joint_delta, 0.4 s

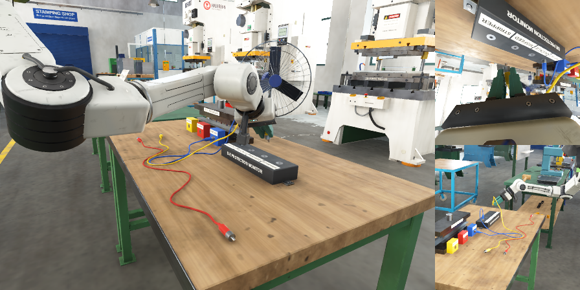R joints 93 59 -89 105 61 -47 -18, 861 -329 128, 77 14 -63, -35 91 -23, 13. Torso joints 452. Base. Camera 248 -726 295, 70 66 -28, 69 -72 1

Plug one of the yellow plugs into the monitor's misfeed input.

R444497537406675503436487 B500500500
